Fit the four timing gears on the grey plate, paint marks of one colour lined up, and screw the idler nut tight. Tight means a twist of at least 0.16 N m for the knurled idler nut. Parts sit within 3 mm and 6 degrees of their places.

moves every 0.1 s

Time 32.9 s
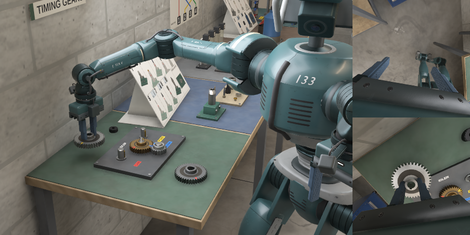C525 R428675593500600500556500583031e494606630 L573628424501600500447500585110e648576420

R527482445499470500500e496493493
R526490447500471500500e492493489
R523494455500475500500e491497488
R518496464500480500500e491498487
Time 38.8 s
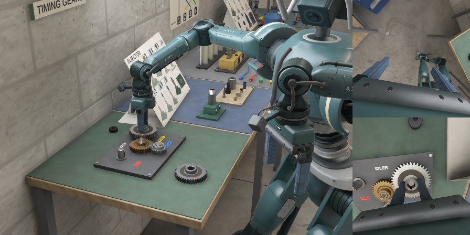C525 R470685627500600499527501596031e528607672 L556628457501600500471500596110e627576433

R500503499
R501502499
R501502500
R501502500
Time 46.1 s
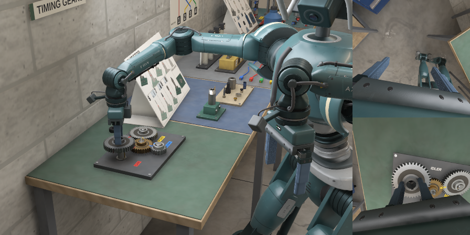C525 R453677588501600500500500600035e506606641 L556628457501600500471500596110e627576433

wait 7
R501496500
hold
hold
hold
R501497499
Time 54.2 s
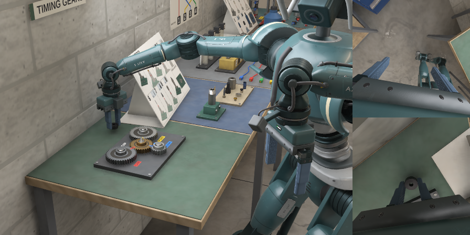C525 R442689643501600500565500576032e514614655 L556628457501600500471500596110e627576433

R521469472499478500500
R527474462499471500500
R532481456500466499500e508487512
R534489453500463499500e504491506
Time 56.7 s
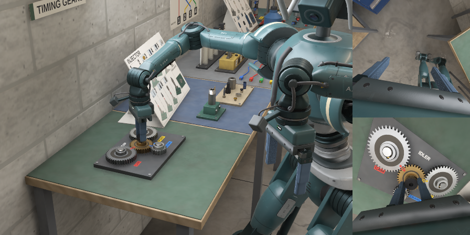C525 R470682604501600500463500593032e517607660 L556628456501600500471500596110e627576433

hold
R500504501
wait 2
R499504501500516500500
R500504500500533500500
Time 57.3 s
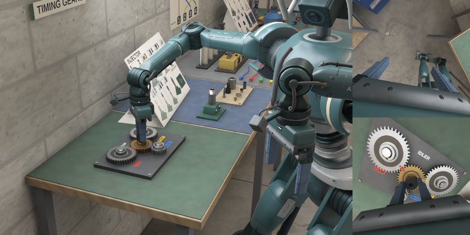C525 R470682604501600500471500596032e517608660 L556628456501600500471500596110e627576433

R500504501500546500500
R500504501500553500500e498499498
R500504501500556500500
R500504501500557500500
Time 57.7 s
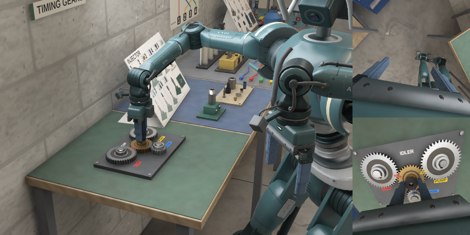C525 R470682604501600500533500594032e517607660 L556628456501600500471500596110e627576433

R500504501500557499500
R500504501500557499500
R500504501501557499500
R500503501501557499500e499499499
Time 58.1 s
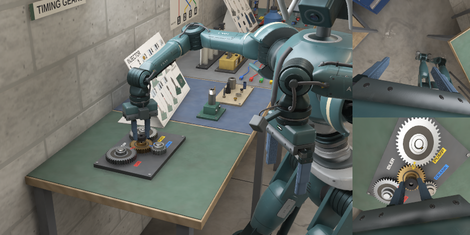C525 R470682604501600499595500530032e517608660 L556628456501600500471500596110e627576433

R500503501500557500500
R500503501500557500500
R500503501500557499500
R500503501500557499500e499499499
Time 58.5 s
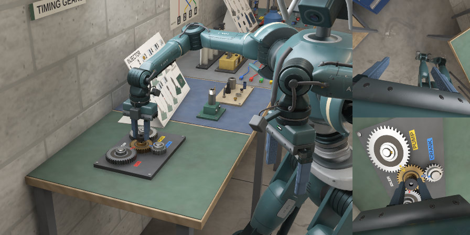C525 R470682604500600499586499449032e517608661 L556628456501600500471500596110e627576433

R500503501500557499500
R500503501500557499500
R500503501500557499500
R500503501500557499500
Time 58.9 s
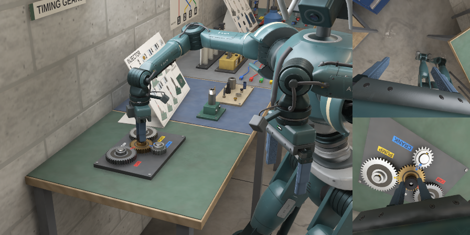C525 R470682604500600499531499405032e517608661 L556628456501600500471500596110e627576433

R500503500500557500500
R500502500500557500500e499499499
R500502500500556500500
R500502500500556500500
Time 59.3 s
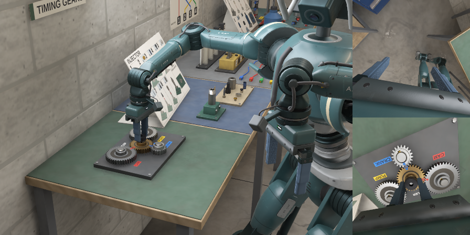C525 R470682604499600500442500419032e517608661 L556628457501600500471500596110e627576433

R500502500500557499500
R500502500500556499500e499499499
R500502500500550500500
R500502500500541500500
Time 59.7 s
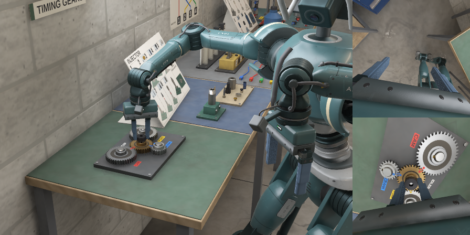C525 R470682604500600500401500484032e517608661 L556628456501600500471500596110e627576433

R500502500500525500500
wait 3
R500500500
hold
hold
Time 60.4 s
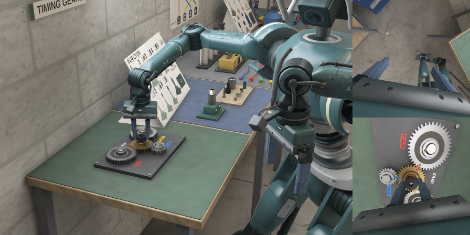C525 R470682604500600500400500505032e517608661 L556628457501600500471500596110e627576433

hold
R500501500500500500511
R499502500500497500500
R499502500500484500500
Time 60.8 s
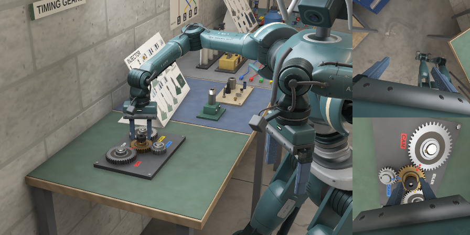C525 R470683604500600500400500501043e517609660 L556628456501600500471500596110e627576433

R500500500500469500500
R501500500500456500500
R500500500500448500500
R500500500500445500500
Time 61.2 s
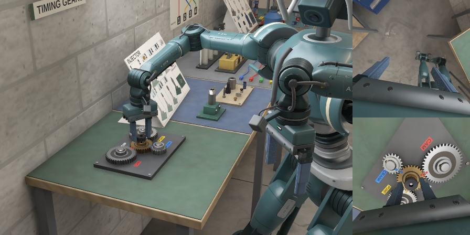C525 R470683604500600500415500447043e517609661 L556628456501600500471500596110e627576433

R500500500500444500500e499497499
R500500500500444500500
R500500500500444500500
R500500500500444500500
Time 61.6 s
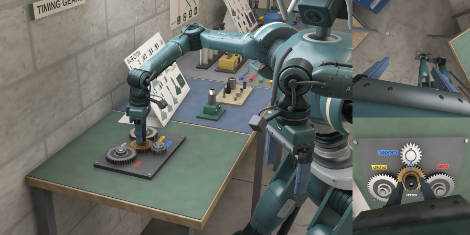C525 R470683604500600500492500400043e517609660 L556628456501600500471500596110e627576433

R500500500499444500500
R500500500499444500500e499498499
R500500500500444500500
R500500500500444501500
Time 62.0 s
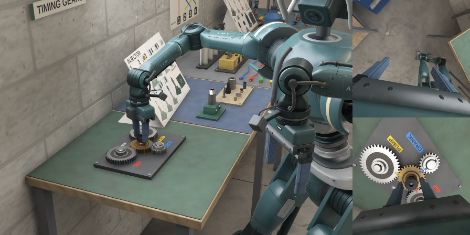C525 R470683604501600499568499427043e517608660 L556628456501600500471500596110e627576433

R500501500500444500500
R500500500500443500500
R500500500500443500500
R500500500500444500500e499497499
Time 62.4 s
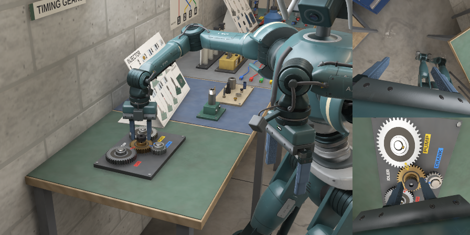C525 R470683604501600500600499502043e517609660 L556628456501600500471500596110e627576433

R500500500500444500500
R500499500499444500500
R501500500500444500500
R500500500500444500500
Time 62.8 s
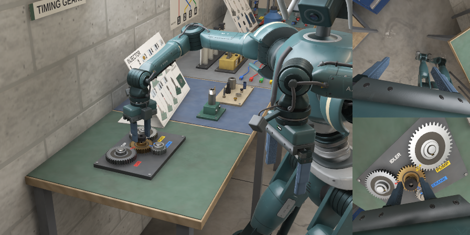C525 R470683604501600500566500575043e517608660 L556628457501600500471500596110e627576433

R500500500500444500500e499498499
R500500500500444500500
R500500500500445500500
R500500500500451500500
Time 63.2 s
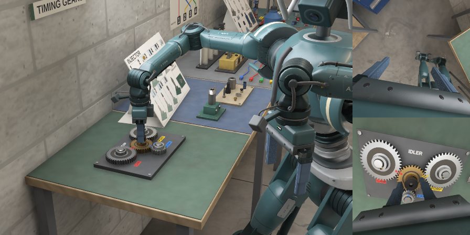C525 R470683604501600500500500600043e517608660 L556628457501600500471500596110e627576433

R500500500500460500460
R500500500500477500460
R500500500500495500460
R500500500500515500466
